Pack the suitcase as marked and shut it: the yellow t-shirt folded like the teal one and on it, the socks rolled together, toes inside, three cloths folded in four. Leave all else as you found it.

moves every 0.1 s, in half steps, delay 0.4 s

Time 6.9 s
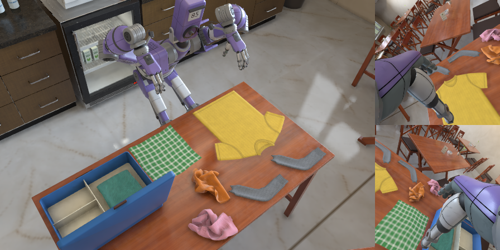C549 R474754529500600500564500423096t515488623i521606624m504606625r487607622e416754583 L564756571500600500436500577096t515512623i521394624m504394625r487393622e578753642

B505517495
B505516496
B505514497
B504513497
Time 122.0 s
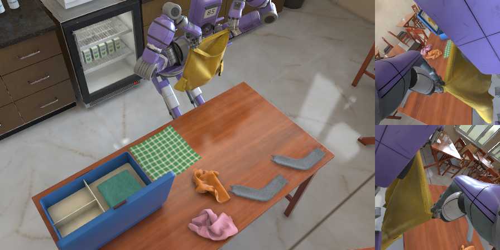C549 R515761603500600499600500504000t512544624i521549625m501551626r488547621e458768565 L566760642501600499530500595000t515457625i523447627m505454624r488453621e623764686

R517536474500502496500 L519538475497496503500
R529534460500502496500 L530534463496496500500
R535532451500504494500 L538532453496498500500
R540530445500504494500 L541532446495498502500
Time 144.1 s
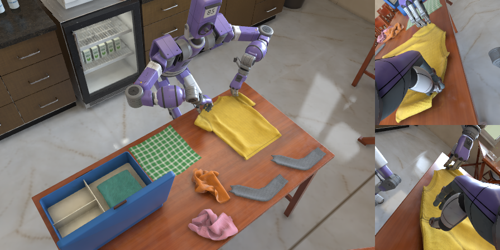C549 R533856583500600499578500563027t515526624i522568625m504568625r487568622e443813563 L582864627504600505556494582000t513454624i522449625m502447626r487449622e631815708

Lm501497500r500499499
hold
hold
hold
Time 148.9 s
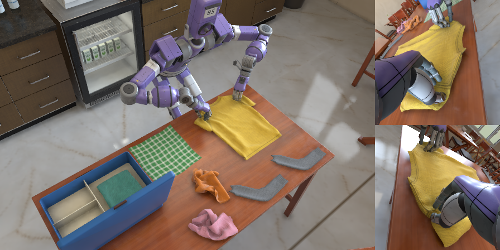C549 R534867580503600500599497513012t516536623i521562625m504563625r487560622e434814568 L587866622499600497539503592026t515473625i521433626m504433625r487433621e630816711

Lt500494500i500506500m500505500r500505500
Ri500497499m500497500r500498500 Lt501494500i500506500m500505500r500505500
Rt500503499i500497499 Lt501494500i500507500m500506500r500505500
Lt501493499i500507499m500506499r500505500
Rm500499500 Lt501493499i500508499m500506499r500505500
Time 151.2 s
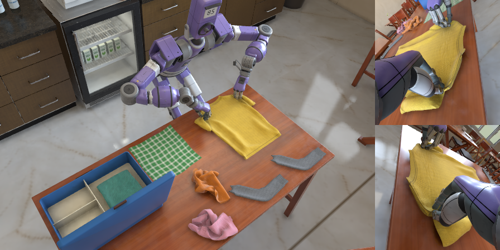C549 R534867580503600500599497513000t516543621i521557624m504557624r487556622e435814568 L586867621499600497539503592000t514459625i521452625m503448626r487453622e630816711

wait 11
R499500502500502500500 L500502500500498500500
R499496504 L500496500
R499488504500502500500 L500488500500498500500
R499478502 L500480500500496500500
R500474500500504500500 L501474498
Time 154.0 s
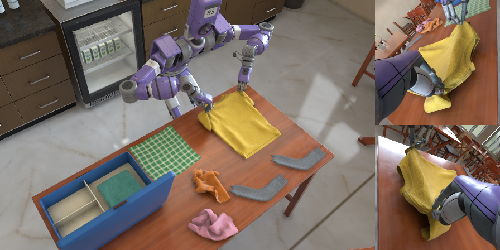C549 R537845577507600499600493494000t516543622i521557624m504556624r487554622e436808567 L589845617499600493520507598000t514459625i521452625m503448626r487453622e632809708

hold
hold
hold
hold
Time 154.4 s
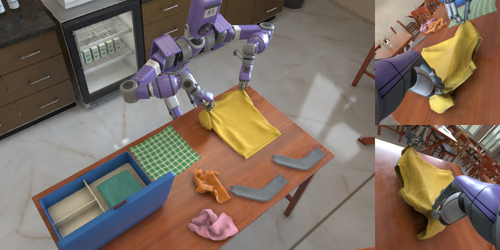C549 R537843577507600499599493492000t516543622i521557624m504556624r487554622e437808566 L589843616499600492518508598000t514459625i521452625m503448626r487453622e632809708

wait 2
R506486490501502498500 L508486490497498501500
R515470478500502496500 L517472479
R522458468499504493500 L524458469496496500500
R527452461499506491500 L528450462491494501500
R530446458499506491500 L529446460491494501500
R530446458497506492500 L530446458491494501500
R528448457499506493500 L530448458491494501500
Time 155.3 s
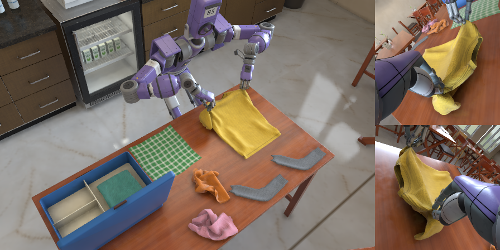C549 R539840575509600499599491491000t516543622i521557624m504556624r487554622e438807565 L591840614499600491517509598000t514459625i521452625m503448626r487453622e632808706

R528446457499506491500e527484487 L532446459491494501500
R530446458497506490500 L532448459491494501500
R530448458497506490500 L532448459491494501500e502480473
R531448456499506491500 L532448459491494501500
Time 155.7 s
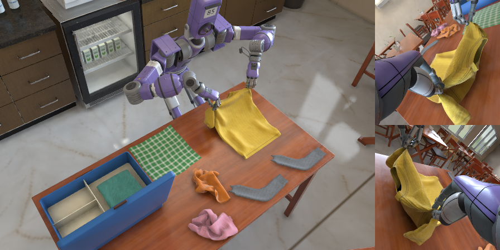C549 R545828566514599497598485486000t516543622i521557624m504556624r487554622e443806562 L597828605498599485513515598000t514459625i521452625m503448626r487453622e633806700

R530450458499506491500 L532448459491492501500
R531448456496508490500 L532448457489492500500
R530450458496508490500 L532450459487492499500
R530448458494508487500 L532450459486492498500
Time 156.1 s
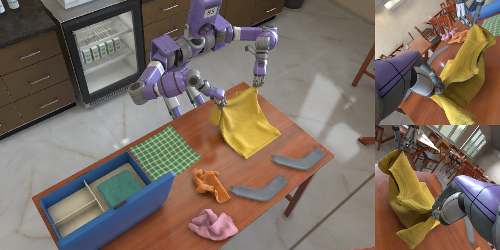C549 R553815555522598496596478482000t516543622i521557624m504556624r487554622e452803558 L605815595498598478508522597000t514459625i521452625m503448626r487453622e634802692

R530448458495510485500 L532448459484492498500
R528450457495510485500 L529450460486490498500
R528448457493510484500e526482495 L531448461485490500500
R531448456493510484500e523482496 L532448459483490500500
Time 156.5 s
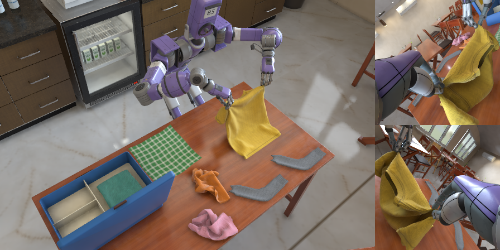C549 R559805547527596493593472478000t516543622i521557624m504556624r487554622e457801557 L611805586499596472503528596000t514459625i521452625m503448626r487453622e634800686

R532450459495508485500 L532452459484492498500
R531452456495508485500 L532450457484490498500
R531454456493510484500 L532452457484490498500
R531456456493510486500 L532456457486492498500e492486473
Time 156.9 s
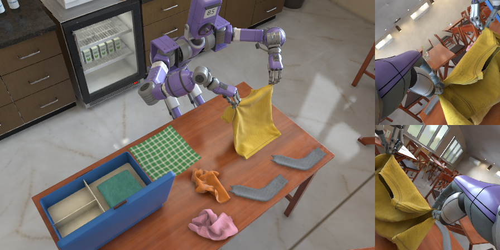C549 R566794537537592487588461472000t516543622i521557624m504556624r487554622e464798555 L618793577502592461497539592000t514459625i521452625m503448626r487453622e633797680

R533456455494510487500 L536456454484492498500e490482470
R534460453495508485500 L534462453484490498500
R535466451493508484500 L534464453484490498500
R535464450492510484500e536484502 L535464450484490498500
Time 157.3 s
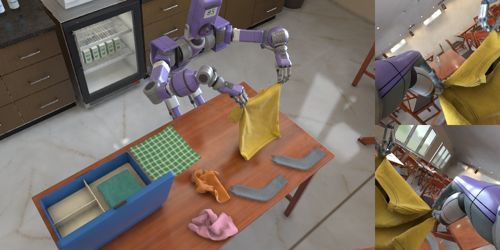C549 R574782526547586480580449468000t516543622i521557624m504556624r487554622e473795554 L627781566506586450491551586000t514459625i521452625m503448626r487453622e631794671

R538468449491510485500 L538468449484490498500
R536472448493510486500 L538472449484490496500
R537476446493510486500 L538476449484490496500
R531480454494508489500 L531480454488492497500
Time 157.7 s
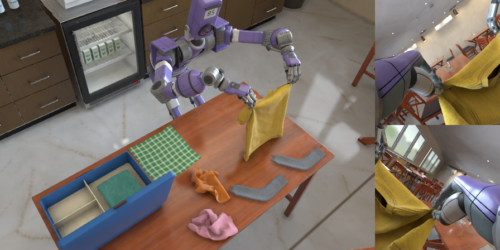C549 R582773515554580474572440465000t516543622i521557624m504555624r487554622e482792554 L635773555511580441486560578000t514459625i521452625m503448626r487453622e628791663

R524486469495506491500 L524486469491494496500
R510490485 L512492486
L504498495
R500500500
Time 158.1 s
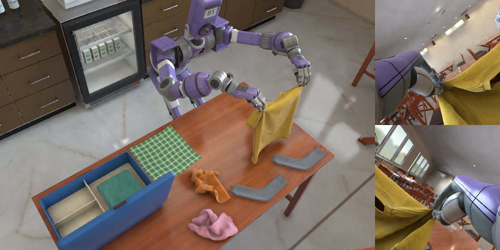C549 R589767505559573467564432464000t516543622i521557624m504555624r487554622e490791555 L642767545516573434482568571000t514459625i521452625m503448626r487453622e625789656

hold
hold
hold
hold
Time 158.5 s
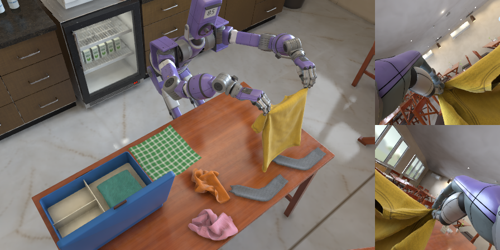C549 R593765501561571464561429464000t516543622i521557624m504555624r487554622e494790556 L645765540519571432482571568000t514459625i521452625m503448626r487453622e622788652

hold
hold
hold
hold
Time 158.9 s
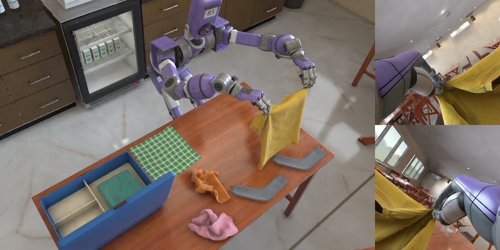C549 R593765501561570464561429464000t516543622i521557624m504555624r487554622e494790556 L645765540519570432482571568000t514459625i521452625m503448626r487453622e622789652

hold
hold
hold
hold
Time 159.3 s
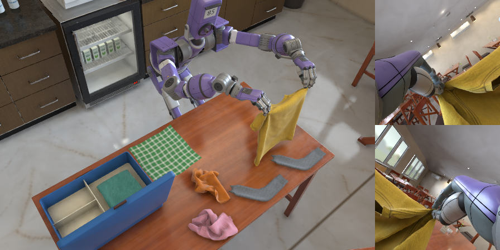C549 R593765501561570464561429464000t516543622i521557624m504555624r487554622e494790556 L645765540519570432482571568000t514459625i521452625m503448626r487453622e622789652

hold
hold
hold
hold
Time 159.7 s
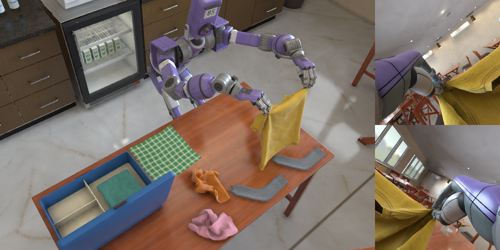C549 R593765501561570464561429464000t516543622i521557624m504555624r487554622e494790556 L645765540519570432482571568000t514459625i521452625m503448626r487453622e622789652

hold
hold
hold
hold
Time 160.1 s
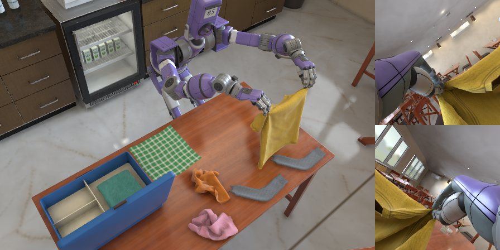C549 R593765501561570464561429464000t516543622i521557624m504555624r487554622e494790556 L645765540519570432482571568000t514459625i521452625m503448626r487453622e622789652

hold
hold
hold
hold
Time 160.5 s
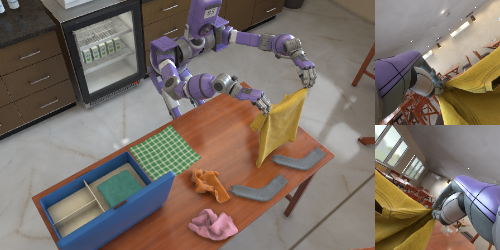C549 R593765501561570464561429464000t516543622i521557624m504555624r487554622e494790556 L645765540519570432482571568000t514459625i521452625m503448626r487453622e622789652

hold
hold
hold
hold
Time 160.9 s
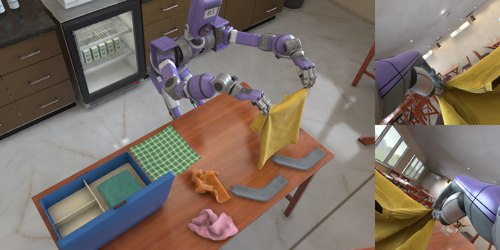C549 R593765501561570464561429464000t516543622i521557624m504555624r487554622e494790556 L645765540519570432482571568000t514459625i521452625m503448626r487453622e622789652

hold
hold
hold
hold
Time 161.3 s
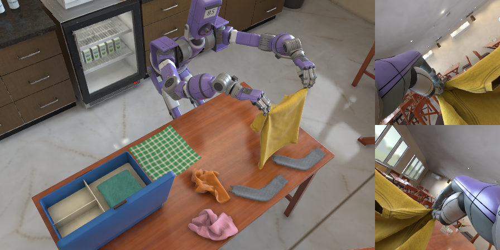C549 R593765501561570464561429464000t516543622i521557624m504555624r487554622e494790556 L645765540519570432482571568000t514459625i521452625m503448626r487453622e622789652

R499510504499498502500 L496510505502502501500
R494522509501496503500 L494522509504504501500
R488530513502494505500 L490530513506506502500
R484532517504494506500 L486532518506508502500
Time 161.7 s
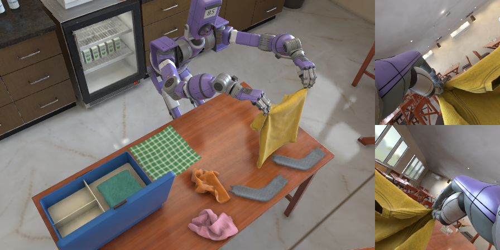C549 R593765501561570464561429464000t516543622i521557624m504555624r487554622e494790556 L645765540519570432482571568000t514459625i521452625m503448626r487453622e622789652

R482528523505492509500 L484528524508508501500
R481522525505490509500 L482520527510510502500
R477516530505488509500 L477516530510512502500
R476512531504488510500 L476514531510512502500e511502526
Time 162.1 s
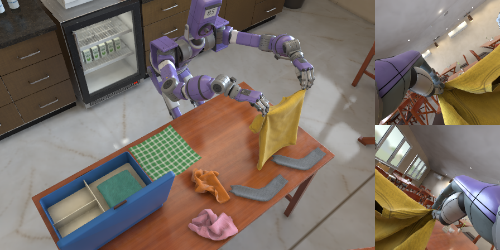C549 R591770503560572466564431466000t516543622i521557624m504555624r487554622e490793555 L643770543516573433483569571000t514459625i521452625m503448626r487453622e625792655

R474512533504488510500 L474514533510512502500e511498530
R473514534505486509500 L475512535510512502500e510502523
R473516534504486510500 L475514535513514501500e508504518
R475514535504484512500 L474514533514516502500e506498517
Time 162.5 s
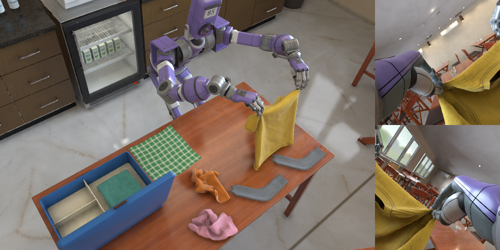C549 R586775509558577473570436468000t516543622i521557624m504555624r487554622e485795554 L639775549510577437488564576000t514459625i521452625m503448626r487453622e628794661

R476516533504484512500 L476516533514516502500
R474516533505482515500 L475516535513518499500
R474516533505482515500e480494503 L474516533513518499500
R475518535504482512500e478496502 L473518534515518500500
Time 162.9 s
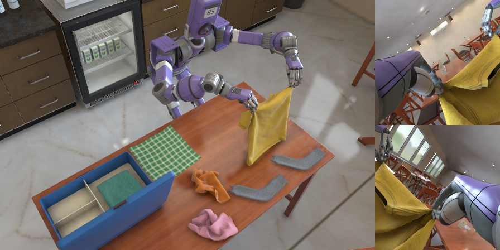C549 R580778517554582481578443474000t516543622i521557624m504555624r487554622e479796554 L633778557504582443496557582000t514459625i521452625m503448626r487453622e630794666

R475520535503484514500e487506501 L473522534513518499500
R475524535502482516500e487506501 L474524533513518499500
R475524535501482513500 L474524533514518497500
R474526533501482513500 L474526533514518497500
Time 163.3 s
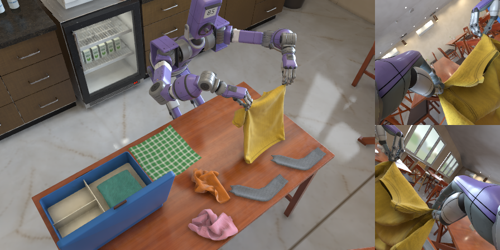C549 R575782524548587489585451482000t516543622i521557624m504555624r487554622e476796554 L628782563498587451506549587000t514459625i521452625m503448626r487453622e630795668

R475528535502480516500 L473526534514518497500
R475530535502482516500 L473530534516518498500
R475530535500484511500 L473530534512518496500
R473532534499484508500 L473532534508516497500e505508524
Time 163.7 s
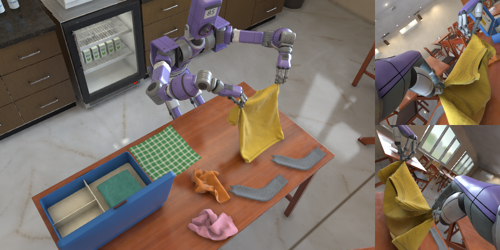C549 R568788533539592496592461495000t516543622i521557624m504555624r487554622e472797554 L621787572493592462520539590000t514459625i521452625m503448626r487453622e632796672

R474534537498484510500 L473536534508514497500
R474536537498484510500 L472536536508514497500
R475538535499484508500 L473538534508516497500
R474538533499486508500 L473538534508516497500
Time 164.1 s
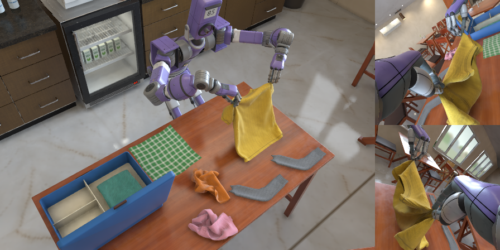C549 R563793540530595500595470506000t516543622i521557624m504555624r487554622e469799554 L616793579491595471531530590000t514459625i521452625m503448626r487453622e632798674

R475540535499486508500 L471540534509516495500
R475540535499484508500 L473540534509514495500
R475542535498484510500 L474542533508514497500
R475544535498486510500 L474542533508514497500
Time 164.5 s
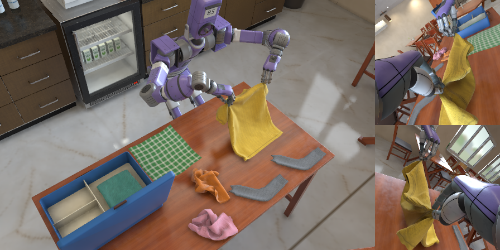C549 R556803549523597502595477519000t516543622i521557624m504555624r487554622e463803555 L609803588491597478544524587000t514459625i521452625m503448626r487453622e634802681

R475546535499486508500e473508508 L473546534510516497500
R475546535499484508500 L471548534508516497500
R475548535499484508500 L471550534509516495500
R476546533499486508500 L474548533509514495500
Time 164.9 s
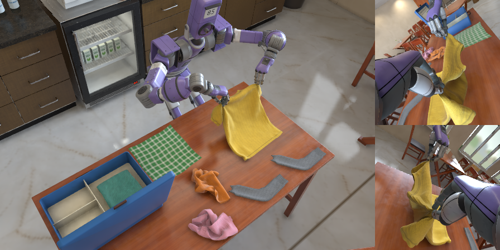C549 R551812556516599503594484530000t516543622i521557624m504555624r487554622e458806556 L603812596493598484554517583000t514459625i521452625m503448626r487453622e634806685

R481540527499488508500 L481538527505512498500e500506517
R485530520500492506500 L486528518504508500500
R492516510 L492516510503504499500
hold
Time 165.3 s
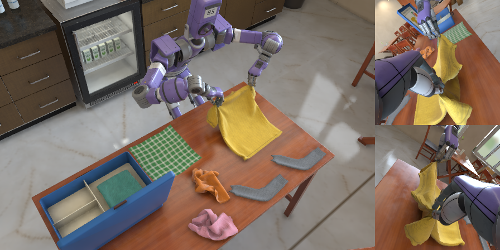C549 R545822564510599503591490541000t516543622i521557624m504555624r487554622e453809558 L597823604495600492564510576000t514459625i521452625m503448626r487453622e634809689

hold
hold
hold
hold
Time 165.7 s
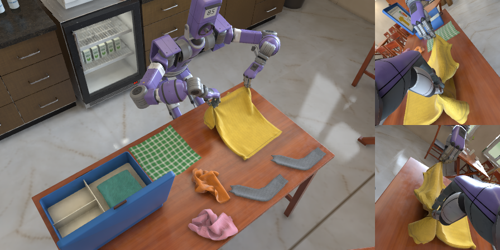C549 R542828568506600503589493545000t516543622i521557624m504555624r487554622e451810559 L594828607495600494567507573000t514459625i521452625m503448626r487453622e634810691

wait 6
R494508509499498502500 L495508507503502499500
R490518515499496502500 L488518514
R485528520499496504500 L484528519503504497500
R484534524497496503500 L482534523503506497500
R481538525499494504500 L481538525503506497500
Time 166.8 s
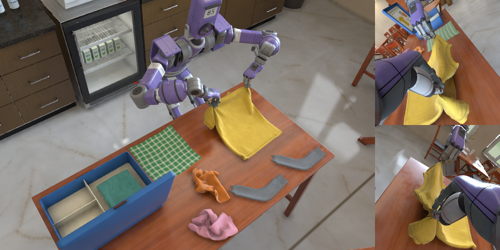C549 R541828568506600503589494546000t516543622i521557624m504555624r487554622e451810559 L594828608496600495568507573000t514459625i521452625m503448626r487453622e634810691

R481536525499494504500 L481536525503504497500
R484536524498496506500 L482536523503504497500
R484538524498496506500 L483538521503504497500
R484538524497496503500 L482538523503504497500
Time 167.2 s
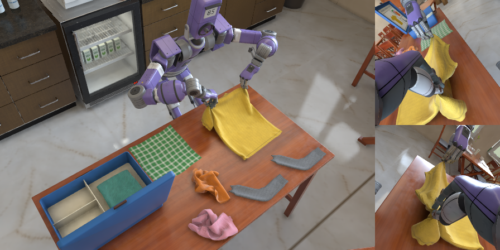C549 R538836573503600501587496549000t516543622i521557624m504555624r487554622e447811561 L590835613498600497571504571000t514459625i521452625m503448626r487453622e634812695

R481538525499496504500 L480538522504504495500
R482538523498496506500 L480538522504504495500
R485538522498496506500 L483538521503504497500
R485540520499496504500 L485540520503504497500
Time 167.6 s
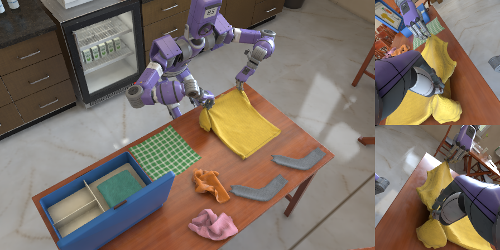C549 R534844578500600499586500552000t516543622i521557624m504555624r487554622e443813563 L586844618500600500573500569000t514459625i521452625m503448626r487453622e633814698

R490542515497498503500e489500506 L490542515e496504509
R494544510 L492544510501502498500
R496542505 L496542505
R497536503 L499536504
